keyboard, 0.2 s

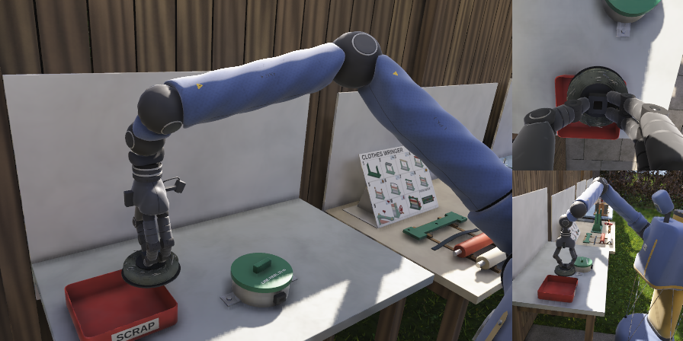R -204 496 789, 1 100 0, 57 -1 -82, 26, tips 0 -24 176, 15 24 178, -15 24 178. Base. Camera 652, 2 35 94, 100 -6 0

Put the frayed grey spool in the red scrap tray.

> a49 f4 s19 x15
